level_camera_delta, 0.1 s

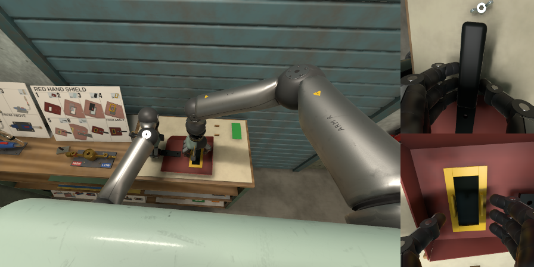R -17 699 339, -1 100 1, -100 -1 6, 61, tips 0 -39 145, 23 39 146, 0 39 147, -23 39 146. L -228 710 347, -13 98 -14, 7 15 99, 23, tips 0 23 144, 23 -18 146, 0 -18 146, -23 -18 146. Base. Head 4 57. Camera 770, 0 84 54, 100 0 0

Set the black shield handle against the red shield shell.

R500500499500500500501i500500500m500500500r500499500 L499501478501500500485t500481493i500511496m500510497r500510496 B500500500 E499500
